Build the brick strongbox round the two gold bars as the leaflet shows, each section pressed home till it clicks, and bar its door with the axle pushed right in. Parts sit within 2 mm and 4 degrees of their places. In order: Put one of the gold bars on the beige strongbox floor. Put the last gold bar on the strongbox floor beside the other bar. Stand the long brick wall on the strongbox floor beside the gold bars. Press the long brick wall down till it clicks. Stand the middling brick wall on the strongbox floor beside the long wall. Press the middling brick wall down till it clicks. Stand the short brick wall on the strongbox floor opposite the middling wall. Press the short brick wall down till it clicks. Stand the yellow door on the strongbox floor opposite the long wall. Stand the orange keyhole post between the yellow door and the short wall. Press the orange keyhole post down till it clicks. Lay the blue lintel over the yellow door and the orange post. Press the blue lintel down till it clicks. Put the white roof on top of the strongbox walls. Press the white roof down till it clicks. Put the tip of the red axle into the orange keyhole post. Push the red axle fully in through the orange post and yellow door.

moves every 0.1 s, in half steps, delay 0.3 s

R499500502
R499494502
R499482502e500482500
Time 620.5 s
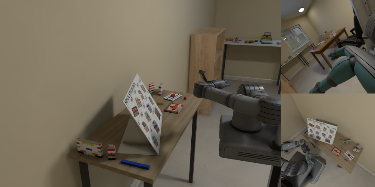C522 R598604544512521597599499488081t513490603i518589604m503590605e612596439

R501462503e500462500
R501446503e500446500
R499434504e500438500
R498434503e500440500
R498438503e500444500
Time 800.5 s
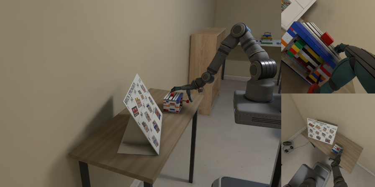C522 R561651604474596512412471537081t513475596i518612588m504614588e639548593

Rt497543504
Rt505535502
Rt502523500
Rt502519499i500491506m500488507
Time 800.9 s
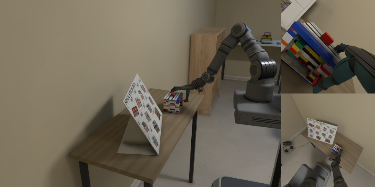C522 R562651604474596511411472537081t509504605i518613587m504615588e639547593

Rt503518500
Rm500487508
Rt502518500
Rt505518500
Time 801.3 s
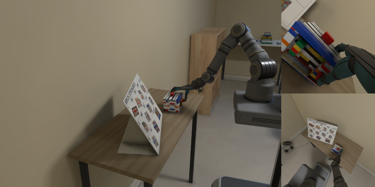C522 R562651604475596511411472537081t508512606i518614586m504617587e639548593

Rt506516500i500492506m500489507
Rt503507501i500497503m500495504
Rt499500500i499500500m500500501
Rt499499500i500499500m500500501
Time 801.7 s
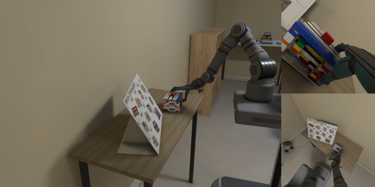C522 R562651604475596511411472537081t509512607i518614586m504617587e639547593

Rt500499500m500499501
R497506501t500498500i500498502
R497500501t500496499
R498484499t502499498i500495505m500494505
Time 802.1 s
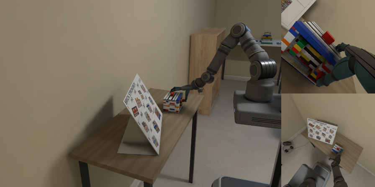C522 R562652604475596511411473537081t509510607i518616584m504619585e639548593

R500464500t503495497i500493506m500491506
R506438499t502490498i501492507m500490507
R512416496t502483498i500497503m500494503
R522410493t501477494m500499500
R528416490t501473489i500501499
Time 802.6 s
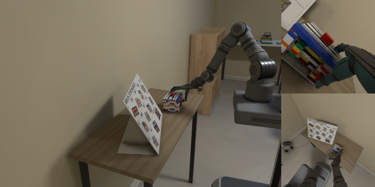C522 R562650604477597510411475537081t510507605i517613587m504615589e640545591

R527432489t501477486
R523450491
R513468494
Rt500497497
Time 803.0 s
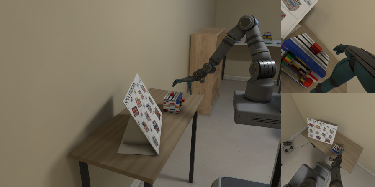C522 R564636603477597510411475537081t512484600i518609590m504610591e646535581

hold
hold
hold
hold
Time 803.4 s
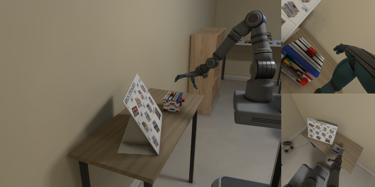C522 R567629601478597510410476537081t513470590i518610590m504610591e650530574

hold
hold
hold
hold
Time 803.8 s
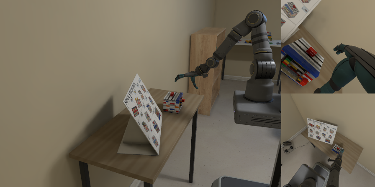C522 R567629601478597509410476537081t513469589i518610590m504610591e650530574

hold
hold
hold
hold
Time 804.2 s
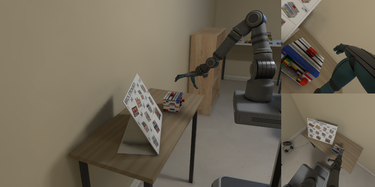C522 R567629601478597509410476537081t513469589i518610590m504610591e650530574

done
